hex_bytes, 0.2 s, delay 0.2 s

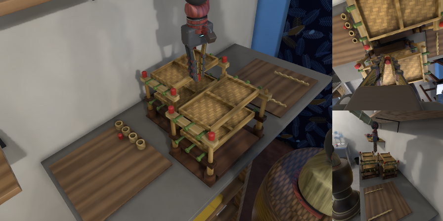R 63 495 742, -1 100 0, 89 1 46, 19. Base. Camera 811, -7 67 74, 100 10 0

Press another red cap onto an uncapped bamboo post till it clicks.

8EAA328268007F6972F0C800800800
